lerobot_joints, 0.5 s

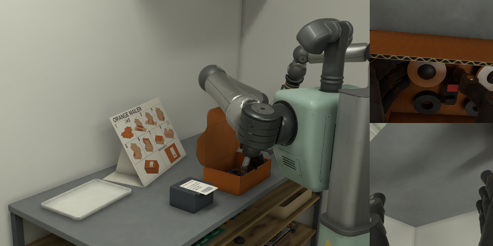R joints 130 44 -121 104 -71 8 62, 607 -274 219, 34 -3 -94, 8 100 -1, 126, tips 0 -76 145, 23 73 147, 0 74 147, -23 74 147. L joints 105 -2 -117 87 -63 16 117, 504 -53 24, 0 1 -100, -46 89 0, 64, tips 0 40 145, 23 -38 147, 0 -42 147, -23 -39 147. Torso joints 658. Base. Camera -941 971 721, 86 -43 -27, -44 -90 2
{"right_j1.pos": 129.8, "right_j2.pos": 43.6, "right_j3.pos": -121.2, "right_j4.pos": 104.3, "right_j5.pos": -71.3, "right_j6.pos": 8.2, "right_j7.pos": 62.4, "right_grip.pos": 100, "right_thumb_x.pos": 0.0, "right_thumb_y.pos": -75.8, "right_thumb_z.pos": 145.0, "right_index_x.pos": 23.0, "right_index_y.pos": 73.4, "right_index_z.pos": 146.8, "right_middle_x.pos": 0.0, "right_middle_y.pos": 74.3, "right_middle_z.pos": 146.7, "right_ring_x.pos": -23.0, "right_ring_y.pos": 73.7, "right_ring_z.pos": 147.0, "left_j1.pos": 104.9, "left_j2.pos": -2.1, "left_j3.pos": -117.4, "left_j4.pos": 87.0, "left_j5.pos": -63.2, "left_j6.pos": 15.8, "left_j7.pos": 116.6, "left_grip.pos": 51, "left_thumb_x.pos": 0.0, "left_thumb_y.pos": 40.4, "left_thumb_z.pos": 145.2, "left_index_x.pos": 23.0, "left_index_y.pos": -38.4, "left_index_z.pos": 146.9, "left_middle_x.pos": 0.0, "left_middle_y.pos": -41.5, "left_middle_z.pos": 146.7, "left_ring_x.pos": -23.0, "left_ring_y.pos": -38.8, "left_ring_z.pos": 146.8, "t1.pos": 657.9, "forward.pos": 0.0, "left.pos": 0.0, "turn_left.pos": 0.0}

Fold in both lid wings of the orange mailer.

{"right_j1.pos": 129.8, "right_j2.pos": 43.7, "right_j3.pos": -121.3, "right_j4.pos": 103.2, "right_j5.pos": -71.4, "right_j6.pos": 8.6, "right_j7.pos": 61.3, "right_grip.pos": 93, "right_thumb_x.pos": 0.0, "right_thumb_y.pos": -66.8, "right_thumb_z.pos": 145.1, "right_index_x.pos": 23.0, "right_index_y.pos": 65.0, "right_index_z.pos": 146.8, "right_middle_x.pos": 0.0, "right_middle_y.pos": 65.2, "right_middle_z.pos": 146.8, "right_ring_x.pos": -23.0, "right_ring_y.pos": 65.3, "right_ring_z.pos": 147.0, "left_j1.pos": 107.8, "left_j2.pos": -1.2, "left_j3.pos": -115.0, "left_j4.pos": 88.3, "left_j5.pos": -65.5, "left_j6.pos": 18.0, "left_j7.pos": 116.7, "left_grip.pos": 49, "left_thumb_x.pos": 0.0, "left_thumb_y.pos": 40.6, "left_thumb_z.pos": 144.8, "left_index_x.pos": 23.0, "left_index_y.pos": -38.6, "left_index_z.pos": 147.0, "left_middle_x.pos": 0.0, "left_middle_y.pos": -38.8, "left_middle_z.pos": 146.7, "left_ring_x.pos": -23.0, "left_ring_y.pos": -39.2, "left_ring_z.pos": 147.3, "t1.pos": 657.9, "forward.pos": 0.0, "left.pos": -0.1, "turn_left.pos": 0.0}
